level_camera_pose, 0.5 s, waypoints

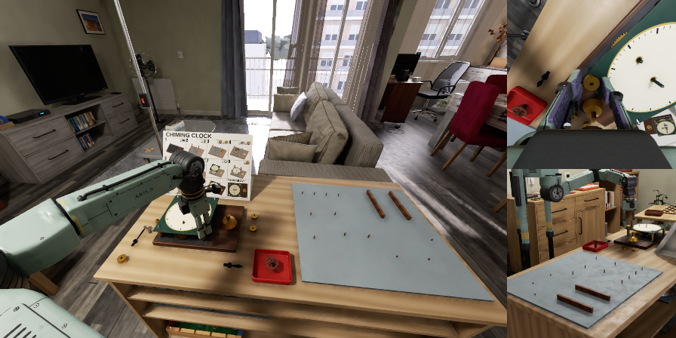R -173 512 415, 0 100 0, -63 0 78, 33. Base. Camera 606, 0 56 83, 100 0 0
R457628354500600500437500578033 B500500500

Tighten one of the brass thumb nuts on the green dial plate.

R457628354501600500498500600018
